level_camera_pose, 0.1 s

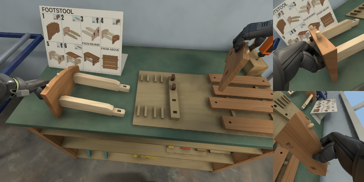R 389 300 433, 11 97 24, -90 0 43, 13, tips 13 24 105, 20 49 106, 5 48 105, -9 36 47, -18 35 43. L -330 435 313, 23 97 -4, -13 -1 -99, 9, tips 14 -24 104, 13 -54 105, 6 -38 52, -9 -36 47, -18 -35 43. Base. Head -4 51. Camera 1274, 0 79 62, 100 0 0
R597575358511597524410500543013t500500500i500500500m500500500r500500500l500500500 L417609328523597496487499401009t500500500i500500500m500500500r500500500l500500500 B500500500 E500500

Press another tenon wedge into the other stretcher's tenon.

R597575358511597524410500543000t501521493i499492498m500488494r500499500 L417609328523597496487499401000t501490497i502510496
